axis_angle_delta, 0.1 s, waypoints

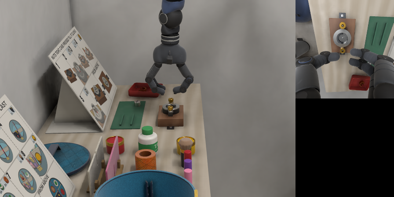R 733 -365 883, 5 -2 -100, 100 7 5, 25, tips 0 -25 158, 15 23 160, -15 23 160. Base. Camera 495 1182 1459, 19 -92 -36, -98 -18 -5

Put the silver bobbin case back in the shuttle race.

position: 1.8 -1.0 0.2; rotation: -0.12 -0.16 0.98 22.5; gripper: 2.5; thumb: 0.0 0.0 0.0; index: 0.0 0.0 0.0; middle: 0.0 0.0 0.0
base: 0.0 0.0 0.0
